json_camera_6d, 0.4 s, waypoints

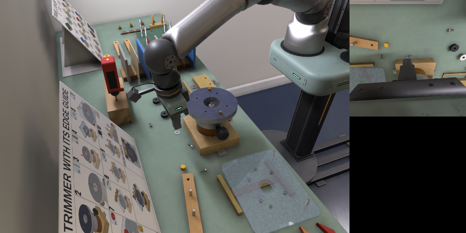R 6 22 781, 16 70 69, -38 -60 70, 0. Base. Camera 641, -5 -75 -66
{"arm": {"position": [0.006, 0.022, 0.781], "rotation": [-0.911, 0.377, -0.167, -0.378, -0.603, 0.703], "gripper": 0.000}, "base": [0.000, 0.000, 0.000]}

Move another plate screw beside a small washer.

{"arm": {"position": [0.003, 0.082, 0.833], "rotation": [-0.864, 0.462, -0.197, -0.460, -0.569, 0.682], "gripper": 0.000}, "base": [0.000, 0.000, 0.000]}
